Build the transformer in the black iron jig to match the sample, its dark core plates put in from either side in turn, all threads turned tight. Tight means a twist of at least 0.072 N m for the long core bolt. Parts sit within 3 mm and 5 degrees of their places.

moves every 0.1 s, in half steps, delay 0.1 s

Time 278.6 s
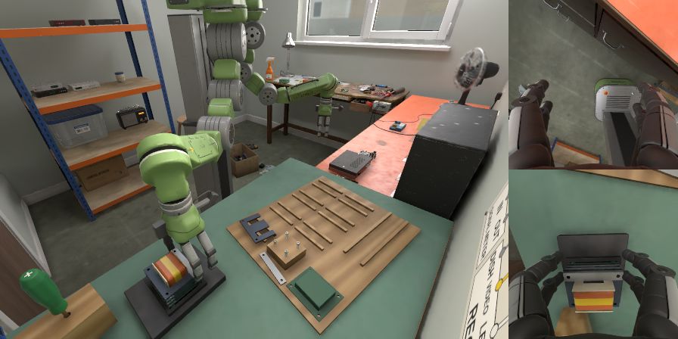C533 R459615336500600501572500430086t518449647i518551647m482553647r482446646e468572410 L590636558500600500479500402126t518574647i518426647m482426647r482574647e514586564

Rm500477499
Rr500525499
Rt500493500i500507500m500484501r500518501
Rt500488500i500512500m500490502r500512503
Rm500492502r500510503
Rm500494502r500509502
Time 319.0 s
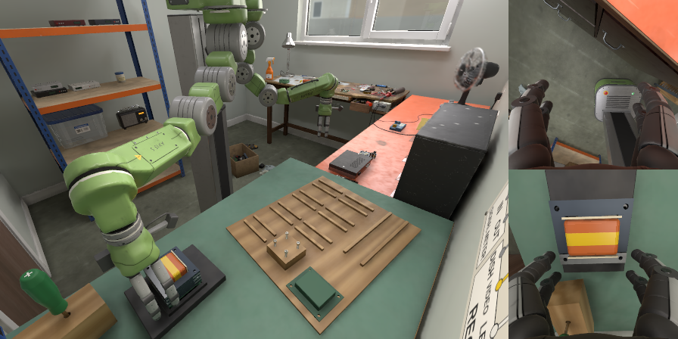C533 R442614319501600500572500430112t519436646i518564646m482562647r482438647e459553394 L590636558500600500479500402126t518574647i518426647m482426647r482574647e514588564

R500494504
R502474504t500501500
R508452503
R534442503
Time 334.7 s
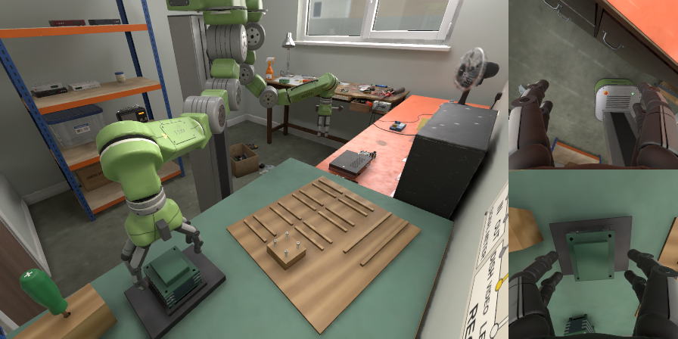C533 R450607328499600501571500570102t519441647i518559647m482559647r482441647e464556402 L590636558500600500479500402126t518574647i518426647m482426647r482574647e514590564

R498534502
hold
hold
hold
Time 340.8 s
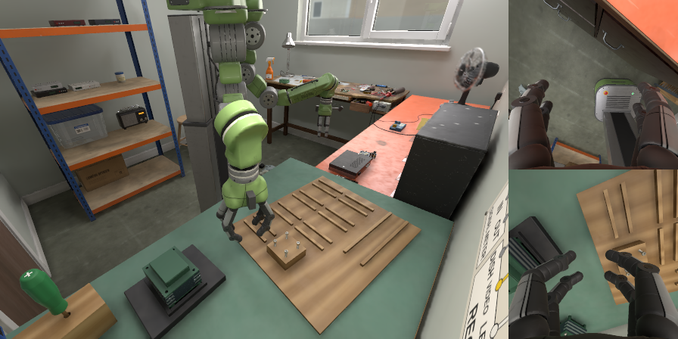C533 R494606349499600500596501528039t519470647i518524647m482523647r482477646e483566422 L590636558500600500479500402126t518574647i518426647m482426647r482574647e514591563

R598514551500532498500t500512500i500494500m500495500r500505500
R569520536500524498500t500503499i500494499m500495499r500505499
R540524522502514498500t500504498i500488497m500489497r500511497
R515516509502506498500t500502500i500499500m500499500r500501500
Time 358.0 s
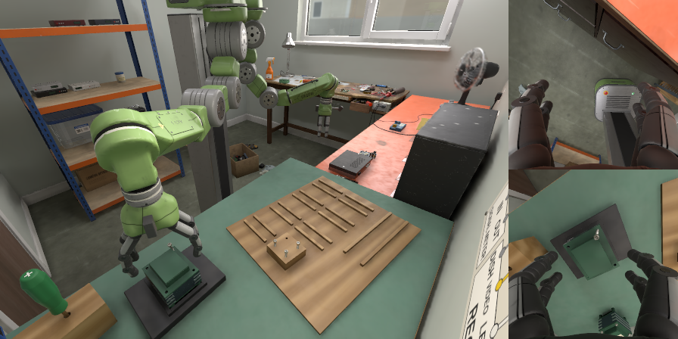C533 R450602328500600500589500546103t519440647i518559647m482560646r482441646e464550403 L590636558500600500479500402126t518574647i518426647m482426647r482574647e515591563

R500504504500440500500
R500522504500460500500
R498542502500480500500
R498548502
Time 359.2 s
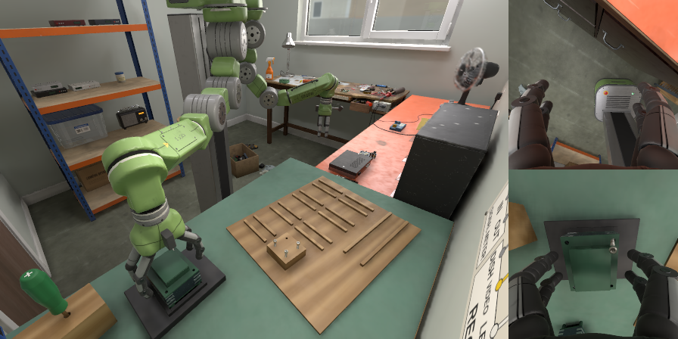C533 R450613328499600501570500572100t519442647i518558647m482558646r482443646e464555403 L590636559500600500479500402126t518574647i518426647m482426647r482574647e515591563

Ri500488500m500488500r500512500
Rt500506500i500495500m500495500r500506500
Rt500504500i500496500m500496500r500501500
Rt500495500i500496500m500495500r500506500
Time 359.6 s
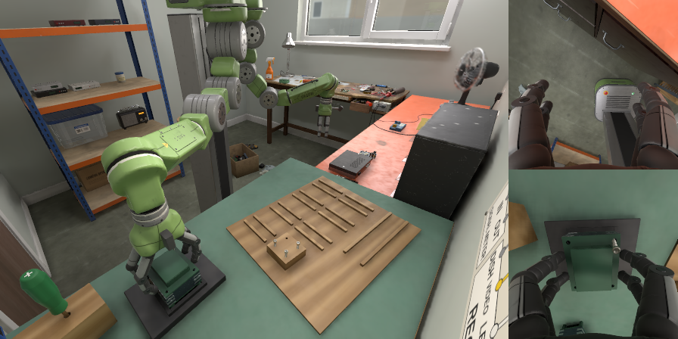C533 R450613328499600501570500572078t519452647i518547647m482547646r482453646e464555403 L590636558500600500479500402126t518574647i518426647m482426647r482574647e515591563

Rt500498501i500491500m500490500r500511500
Rr500510500
R498504502m500492500
R498512502t500501500
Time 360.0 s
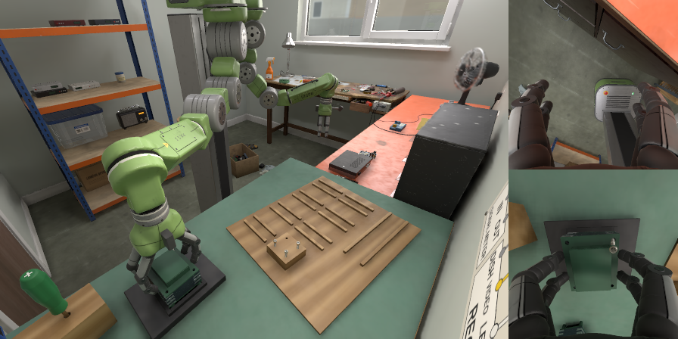C533 R450613328499600501570500572078t519450647i518544647m482545647r482453646e464555403 L590636559500600500479500402126t518574647i518426647m482426647r482574647e515591563

R498518502
R498522502
R498520502
R498520502
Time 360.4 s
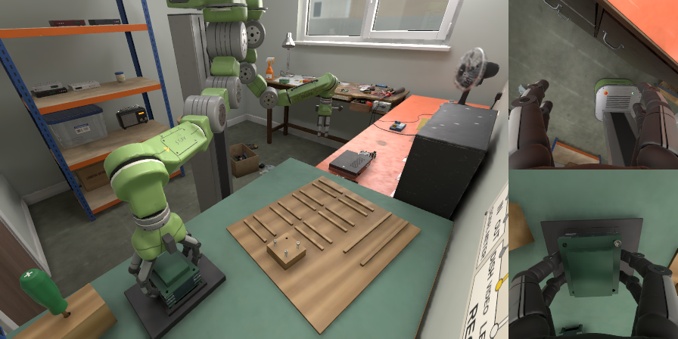C533 R450616328500600501570500572077t519450647i518544647m482545647r482453646e464556403 L590636559500600500479500402126t518574647i518426647m482426647r482574647e515591563

R498520502
R498520502
R498520504
R498520504
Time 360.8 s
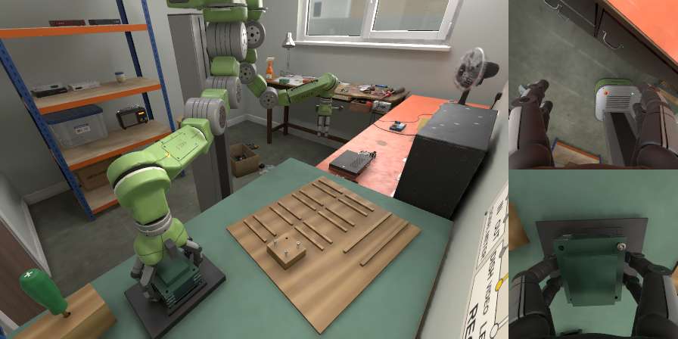C533 R450619328500600500570500572077t519450647i518544647m482545647r482453646e464558403 L590636559500600500479500402126t518574647i518426647m482426647r482574647e515591563

hold
R498508502
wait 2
Ri500495500m500494500r500509500
Rt500499499i500501500m500500501r500503500
Rt500497499i500507500m500506500r500496500
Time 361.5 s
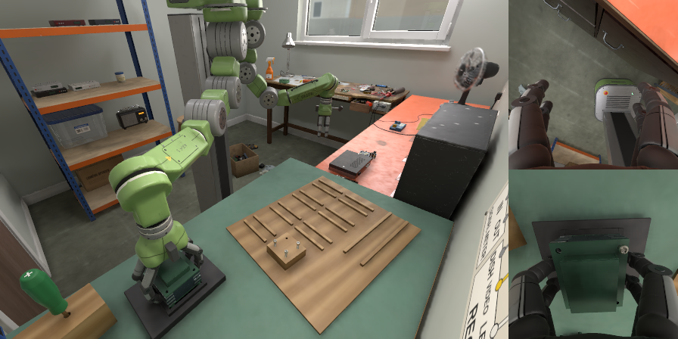C533 R450621328500600500570500572078t519450647i518544647m482545647r482453646e464558403 L590636559500600500479500402126t518574647i518426647m482426647r482574647e515591563

Ri500508500m500508500r500494500
Ri500507500r500494501
Rt500499500m500505500r500497500
Rm500502500
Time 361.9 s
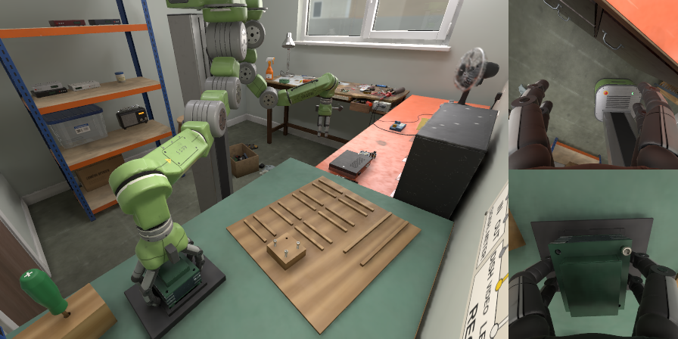C533 R450622328500600501570500572089t519448646i518552647m482552647r482447647e464559403 L590636558500600500479500402126t518574647i518426647m482426647r482574647e515591563

hold
R498488502
R498468502m500499500
R498446502
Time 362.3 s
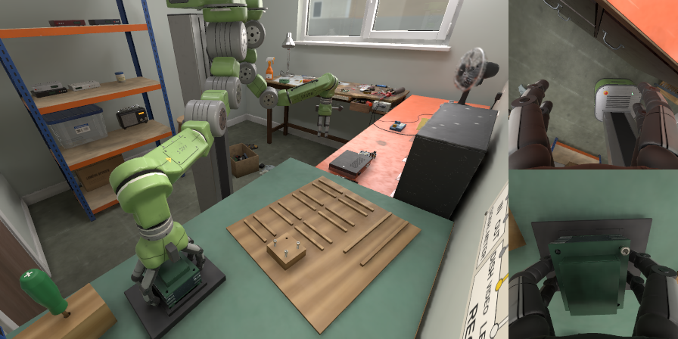C533 R450620328499600501570500572090t519447647i518553647m482554647r482447646e464557404 L590636558500600500479500402126t518574647i518426647m482426647r482574647e515591563

R500430502
R500430504e498460496 Le500502500
R500444504
R498466502
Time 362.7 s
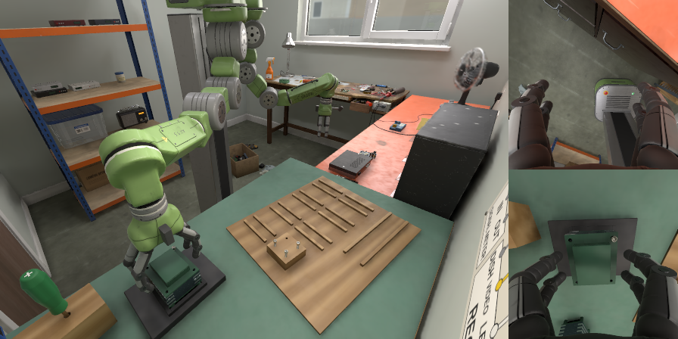C533 R450608328499600500570500572090t519447647i518553647m482553647r482447646e464552403 L589636558500600500479500402126t518574647i518426647m482426647r482574647e515591563

R498484502
hold
hold
hold
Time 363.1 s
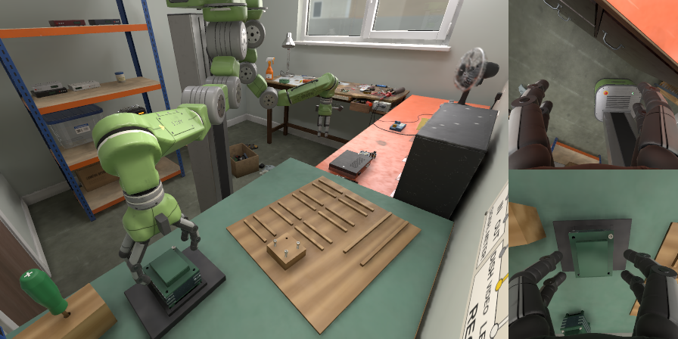C533 R450603328499600501570500572090t519447647i518553647m482553647r482447646e464549403 L590636558500600500479500402126t518574647i518426647m482426647r482574647e515591563

R515488509500492500500t500505500i500495500m500495500r500506500
R536482519500484500500t500511500i500489500m500489500r500512500
R567490532500472500500t500511500i500488500m500489500r500512500
R595504543500460500500i500488500m500489500r500512500
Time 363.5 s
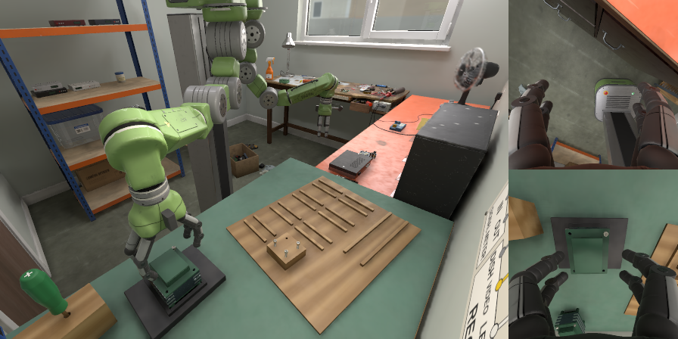C533 R455601330499600500563500577075t519455647i518546647m482546647r482455646e468551407 L589636558500600500479500402126t518574647i518426647m482426647r482574647e515591563

R608510550500454498500t500504500i500488500m500488500r500512500
R612512552502452498500t500504500i500488500m500488500r500512500
R614512550502450500500t500508500i500488500m500488500r500512500
R614512550502450500500t500512500i500488500m500488500r500512500
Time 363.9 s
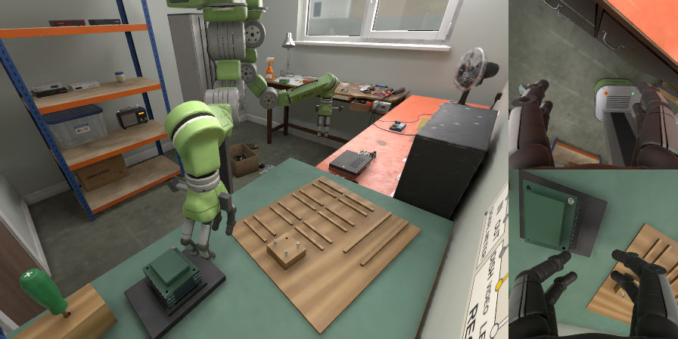C533 R476603339499600500538501592057t519461647i518534647m482534647r482467647e476555415 L590636559500600500479500402126t518574647i518426647m482426647r482574647e515591563

R606516550502454498500t500512500i500487500m500487500r500512500
R594520545502460498500t500512500i500488500m500488500r500511500e533508531 Le500502500
R562530530500472498500t500512500i500494500m500494500r500505500e522512520
R529536515500486498500t500503500i500497499m500497499
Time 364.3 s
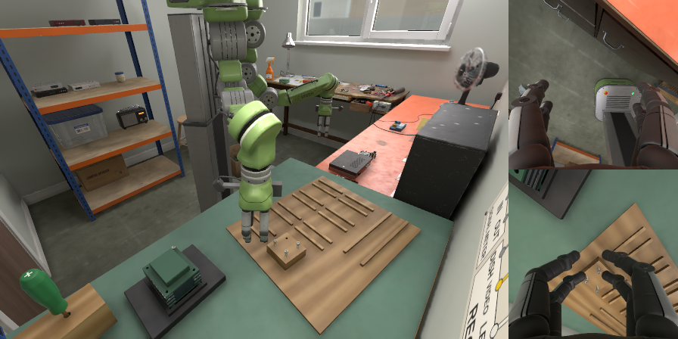C533 R499607349499600500505500600028t519475647i518519647m482519647r482481647e485558423 L590636558500600500479500402126t518574647i518426647m482426647r482574647e515591563

R507526507t500504498i500491497m500491497r500508497
Rt500502500i500498500m500498500r500502500
Rt500502500i500499500m500499500r500501500
R500498504500500500500t500504499i500496498m500496498r500504498
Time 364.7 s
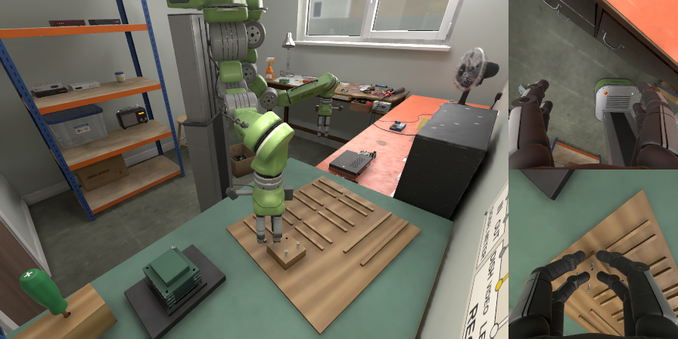C533 R503612350499600500498500600014t519482646i518512645m482512645r482487645e486560425 L590636558500600500479500402126t518574647i518426647m482426647r482574647e515592563

R500502504t500501501i500502501m500502501r500499501 Le506512501
R498516502t500501500i500499500m500499500r500501500
R496530500500500498500t500503499i500495499m500495499r500505499
R496534500t500501500i500502501m500502501r500498501
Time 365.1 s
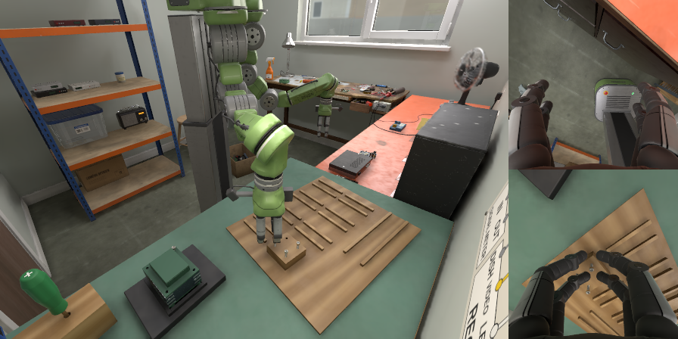C533 R503614351499600500498500600012t519484646i518513646m482513646r482487646e486562425 L590636559500600500479500402126t518574647i518426647m482426647r482574647e515593563

R498532502i500504501m500504501
R498518504
hold
hold
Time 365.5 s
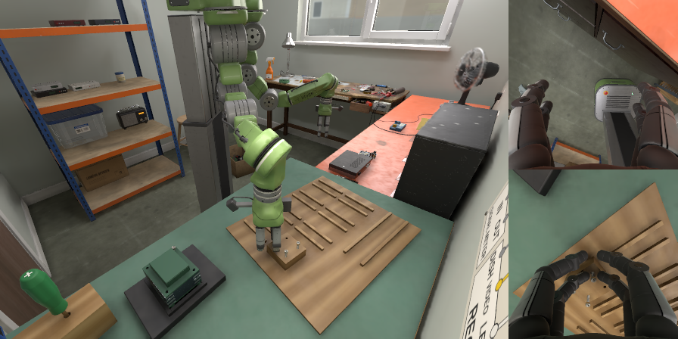C533 R503620350500600501498499600013t519485646i518514646m482514646r482486647e486565425 L590636558500600500479500402126t518574647i518426647m482426647r482574647e515593563

hold
hold
hold
hold
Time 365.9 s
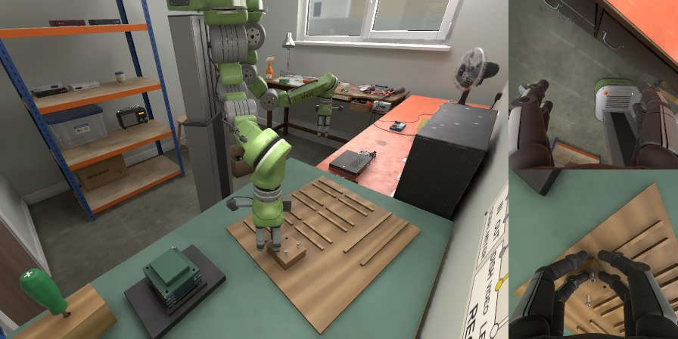C533 R503620350500600500498500600014t519485646i518515647m482515647r482485647e486565425 L590636558500600500479500402126t518574647i518426647m482426647r482574647e515593563

Rt500501500i500499500m500498500r500502500
Rt500504500i500495500m500495500r500505500
Rt500504500r500505500
Rt500504500i500495500m500495500r500506500
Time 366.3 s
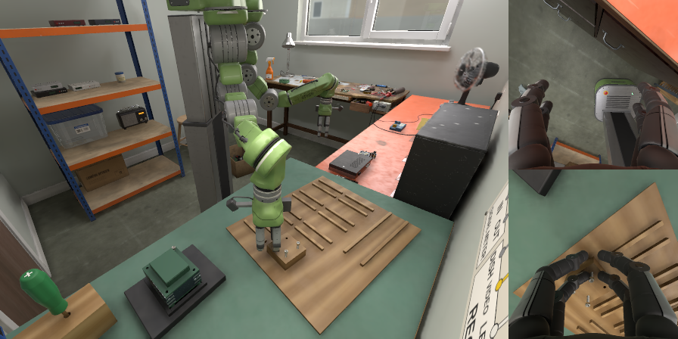C533 R503620350500600500498500600011t519486646i518514647m482513647r482487647e486565425 L590636558500600500479500402126t518574647i518426647m482426647r482574647e515593563

Rt500504500i500495500m500495500r500506500
Rt500504500i500495500m500495500r500506500
Rt500504500i500495500m500499500r500501499
R498496502t500501500i500499500m500497499r500504499
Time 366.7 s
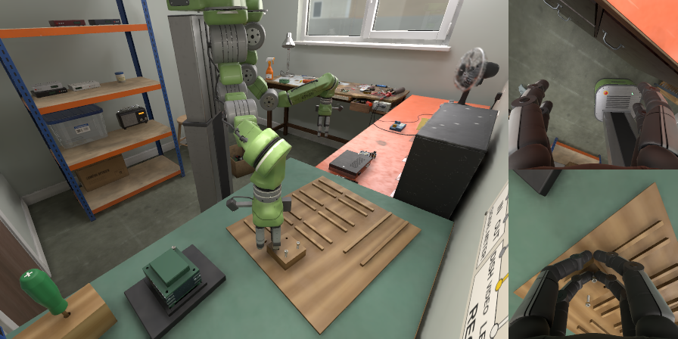C533 R503620350500600500498500600000t519492646i518507647m482509647r482492648e486565425 L590636558500600500479500402126t518574647i518426647m482426647r482574647e515593563

R498492500t500503498i500495497m500492496r500509496
R500478500t500506497i500490495m500488495r500513495
R500462502t500504498i500493496m500490496r500511495
R494450501t500502499i500497498m500494497r500507497
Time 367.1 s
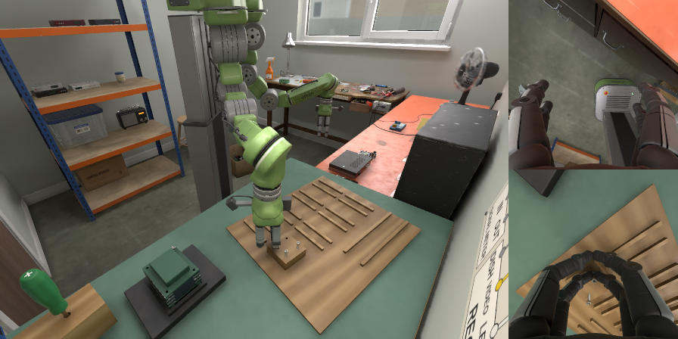C533 R503618350500600500498500600000t519493646i518506646m482508647r482493647e486564425 L590636558500600500479500402126t518574647i518426647m482426647r482574647e515593563

R486444499
R455450490
R418460479500502500500m500494498
R394470472i500496499
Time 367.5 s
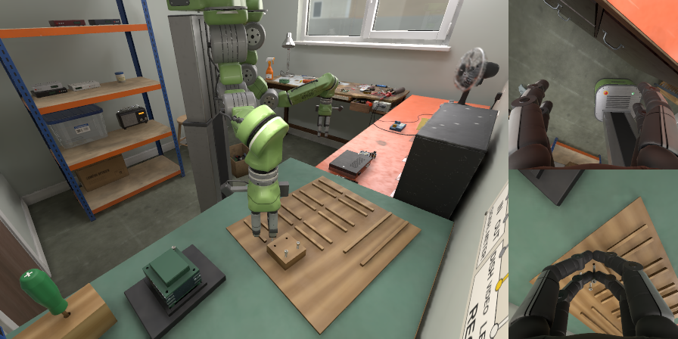C533 R496607348500600500498500600000t519493646i518506646m482508647r482493647e482558422 L590636559500600500479500402126t518574647i518426647m482426647r482574647e515593563

R388470470500502500500
R388470470500502502500
R388470472500502502500
R388470472500502502500t500502499
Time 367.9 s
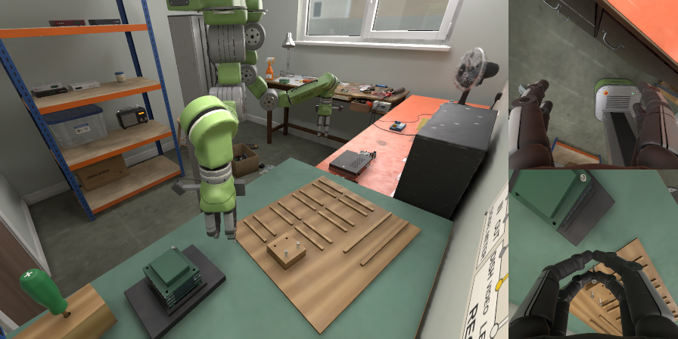C533 R475602342500600500500500600000t519493646i518506646m482509647r482493647e476553418 L589636558500600500479500402126t518574647i518426647m482426647r482574647e515593563

R388468472500504502500
R388470472
R388472472498502500500e447476461
R398490475498502500500e449498463 Le502502500
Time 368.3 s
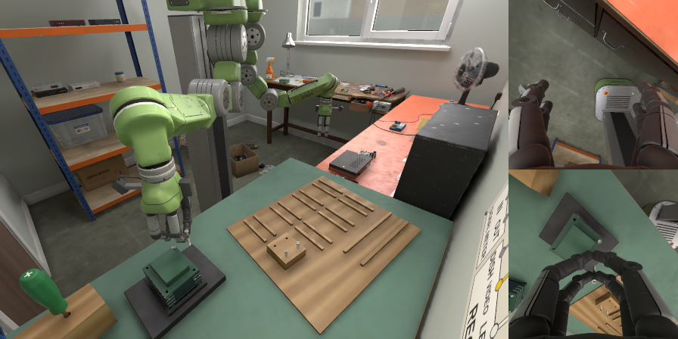C533 R448595335500600501502499600000t519493646i518506646m482509647r482493647e462545408 L590636558500600500479500402126t518574647i518426647m482426647r482574647e515593563

R412512478498502502500
R443532487
R476540496
R498530502
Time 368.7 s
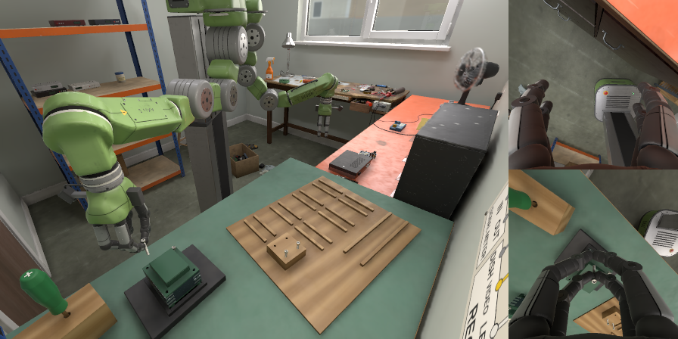C533 R433597331500600501503499600000t519493646i518506646m482509647r482493647e456545403 L589636558500600500479500402126t518574647i518426647m482426647r482574647e515593563

hold
R502500502
hold
hold
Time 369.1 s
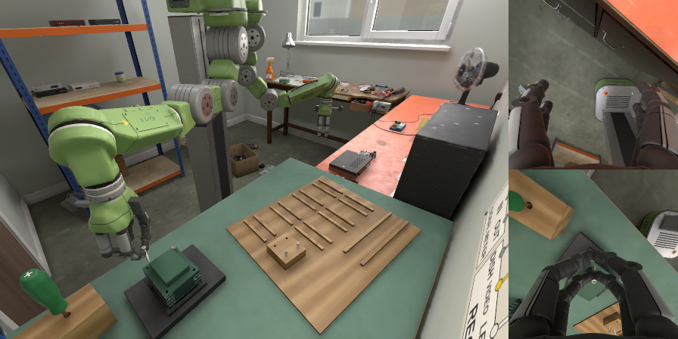C533 R433601331499600500503500600000t519493646i518506646m482509647r482493647e456548404 L590636559500600500479500402126t518574647i518426647m482426647r482574647e515593563

hold
R498500496
R499502492
R499504490
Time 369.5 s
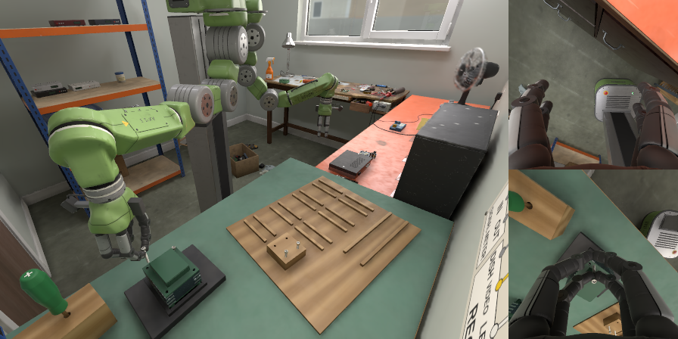C533 R432602330499600500503500600000t519493646i518506646m482509647r482493647e456548403 L589636558500600500479500402126t518574647i518426647m482426647r482574647e515593563

R497504490
hold
R498500500
hold
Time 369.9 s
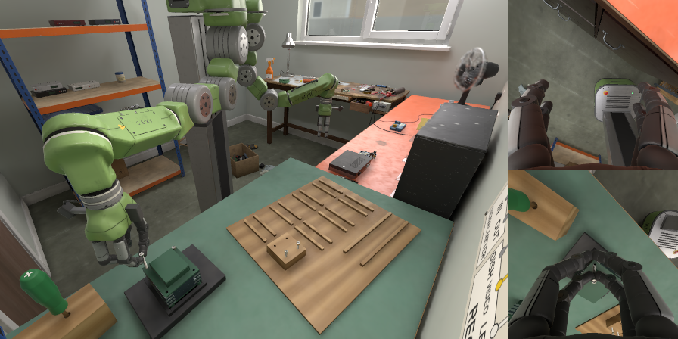C533 R432603328499600501503499600000t519493646i518506646m482509647r482493647e455547401 L590636558500600500479500402126t518574647i518426647m482426647r482574647e515593563

R500498504
hold
hold
R498498502
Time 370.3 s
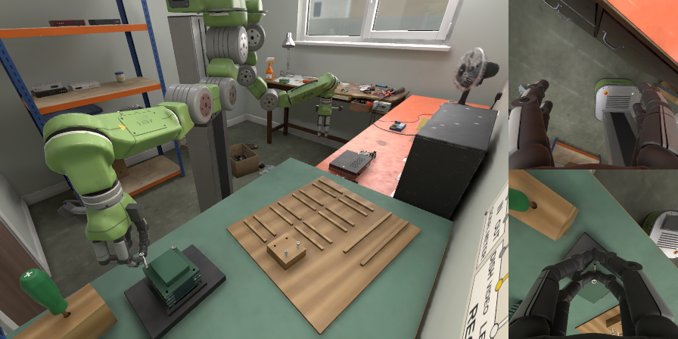C533 R432603328499600500503500600000t519493646i518506646m482509647r482493647e455548401 L590636558500600500479500402126t518574647i518426647m482426647r482574647e515593563

R498500502
R498502504
R498504504
R500504502
R500504502
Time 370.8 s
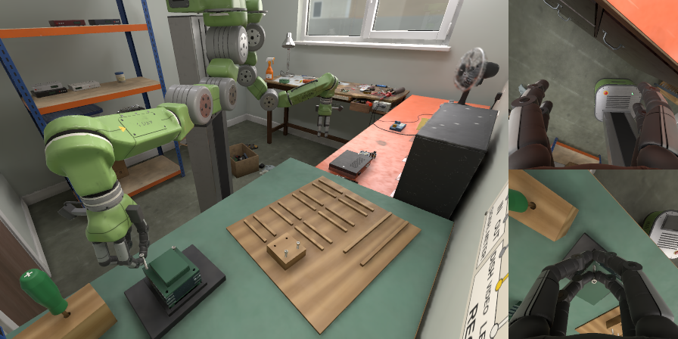C533 R432604328499600500503500600000t519493646i518506646m482509647r482493647e455548401 L590636558500600500479500402126t518574647i518426647m482426647r482574647e515593563

hold
hold
hold
hold
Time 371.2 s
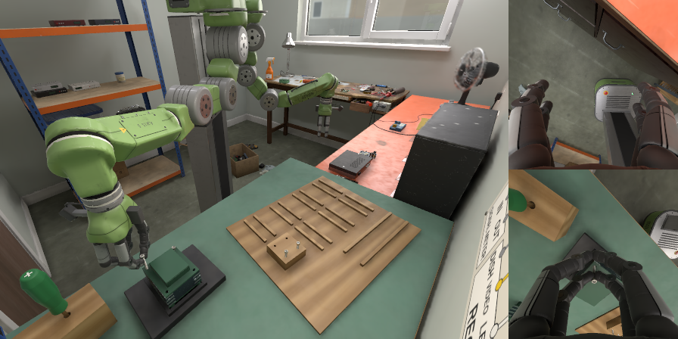C533 R432604328499600500503500600000t519493646i518506646m482509647r482493647e455548401 L590636558500600500479500402126t518574647i518426647m482426647r482574647e515593563

hold
R500500504
hold
hold
hold
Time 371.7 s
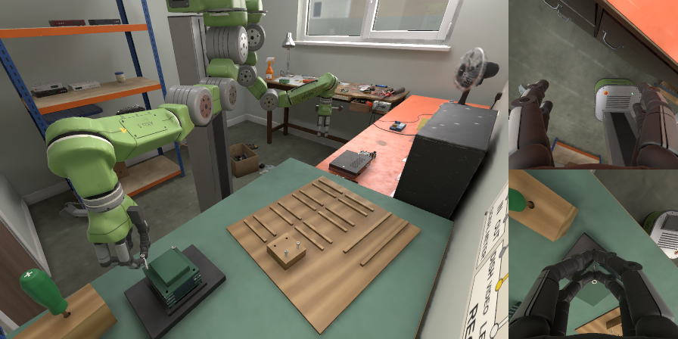C533 R432604328499600500503500600000t519493646i518506646m482509647r482493647e455549401 L590636558500600500479500402126t518574647i518426647m482426647r482574647e515593563

R498510502
R498522502
R498528504m500495498
R500522502t500502499m500496498r500504498
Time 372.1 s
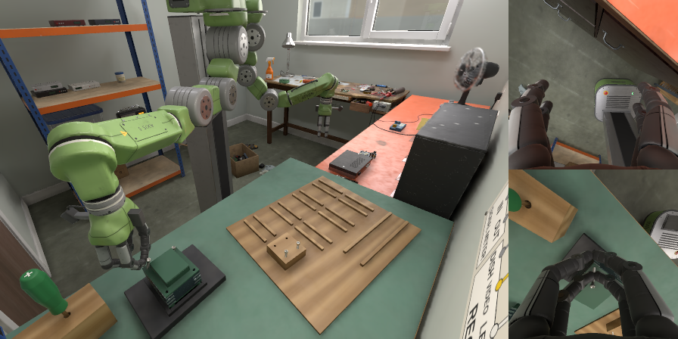C533 R432608328499600501503500600000t519493646i518506646m482506646r482496646e455551401 L590636558500600500479500402126t518574647i518426647m482426647r482574647e515593563

R500512504m500498499r500502499
Rt500501499i500497498m500499499r500500499
R500500502i500497499m500500499r500499500
Rt500501500i500498499m500501500r500499500
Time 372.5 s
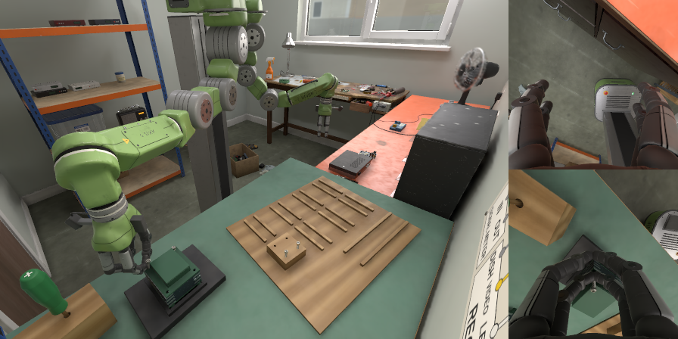C533 R432610328499600500503500600000t519492646i518506646m482505645r482496645e455552402 L589636558500600500479500402126t518574647i518426647m482426647r482574647e515593563

Rm500502500r500498500
Rm500503500r500497500
Rr500497500
Ri500499499m500503500r500497500
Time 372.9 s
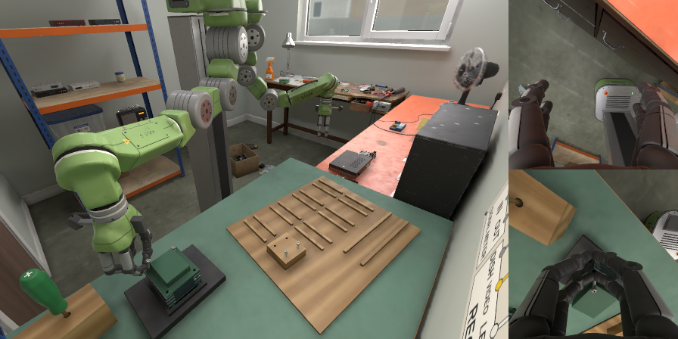C533 R432610328499600500503500600000t519492646i518506646m482507645r482494645e455552402 L589636558500600500479500402126t518574647i518426647m482426647r482574647e515593563

Rt500498500i500503500m500506501r500493501
Rt500494500i500507500m500509501r500489501
Rt500493500i500508500m500508501r500490501
Ri500506501m500505501r500494501
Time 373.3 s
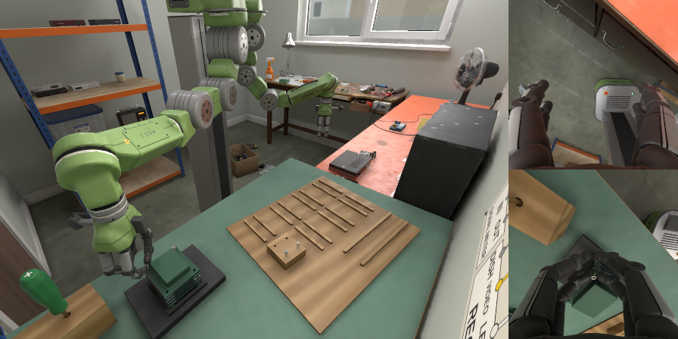C533 R432610328499600500503500600006t519488646i518510646m482515646r482486646e455552402 L590636558500600500479500402126t518574647i518426647m482426647r482574647e515593563

Rm500501501r500498501
Rr500501500
Ri500501500m500499500
Rm500498500
Rr500501500
Rm500498500
R500486502m500498500r500501500
